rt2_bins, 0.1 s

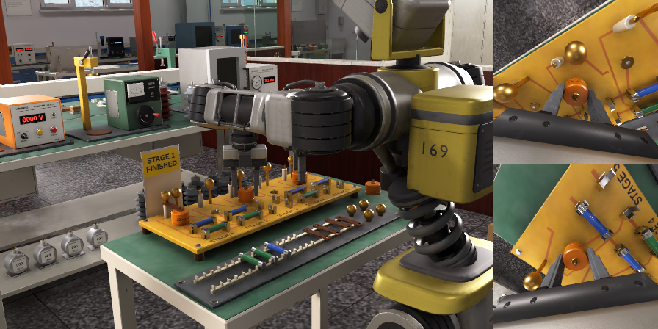R 518 -236 54, 0 0 -100, -84 55 0, 43. L 516 -26 55, 0 0 -100, -65 -76 0, 43. Base. Camera -460 820 483, 73 -63 -27, -66 -75 -3

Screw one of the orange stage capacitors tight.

0 128 128 129 128 128 149 121 128 128 128 128 128 155 121 128 128 128
